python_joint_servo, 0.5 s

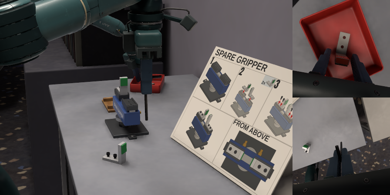R joints 118 75 -103 111 -79 100 -134, 390 -362 271, 1 0 -100, -17 -99 0, 5. L joints 88 43 -123 50 -82 47 39, 622 473 36, 30 17 -94, 49 -87 0, 44. Torso joints 405. Base. Camera 144 -1206 541, 27 91 -31, 96 -28 0
right.servo_j([2.056, 1.305, -1.802, 1.943, -1.371, 1.742, -2.333])
right.gripper.move(0.005)
left.servo_j([1.528, 0.752, -2.140, 0.867, -1.424, 0.816, 0.685])
left.gripper.move(0.044)
torso.move(0.405)
base.move(0.000, 0.000, 0.000)

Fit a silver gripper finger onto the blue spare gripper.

right.gripper.move(0.000)
left.servo_j([1.745, 0.857, -2.155, 1.084, -1.499, 0.966, 0.767])
